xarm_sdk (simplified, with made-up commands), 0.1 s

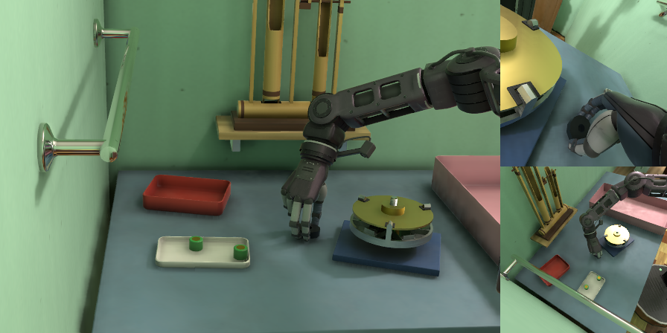R 538 -200 816, 1 -6 -100, -18 98 -6, 35, tips 13 15 105, 21 62 106, 6 64 105, -9 36 47, -18 35 43. Base. Camera -118 772 1373, 59 -72 -36, -76 -64 4
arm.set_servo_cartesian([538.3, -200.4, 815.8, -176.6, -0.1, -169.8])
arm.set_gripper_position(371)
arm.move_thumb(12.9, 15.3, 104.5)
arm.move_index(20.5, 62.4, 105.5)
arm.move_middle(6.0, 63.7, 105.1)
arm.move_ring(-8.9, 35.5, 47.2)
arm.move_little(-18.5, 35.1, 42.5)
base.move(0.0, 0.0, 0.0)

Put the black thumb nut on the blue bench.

arm.set_servo_cartesian([538.2, -200.7, 813.1, -176.5, 0.0, -169.7])
arm.set_gripper_position(213)
arm.move_thumb(14.5, 33.3, 100.5)
arm.move_index(19.2, 54.0, 103.1)
arm.move_middle(5.4, 54.1, 102.0)
arm.move_ring(-9.1, 35.7, 47.2)
arm.move_little(-18.1, 35.1, 42.4)
base.move(-0.1, 0.0, 0.0)
